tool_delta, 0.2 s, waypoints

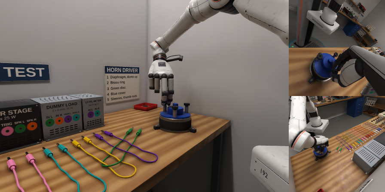R 98 124 725, 0 100 0, 0 0 -100, 20, tips 21 44 177, 34 85 178, 9 86 177, -15 61 79, -31 60 72. Base. Camera 1038, 0 14 99, 100 0 0

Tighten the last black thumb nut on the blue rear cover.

R499500501500500454505t500498500i500504500m500503500r500501500l501500500 B500500500
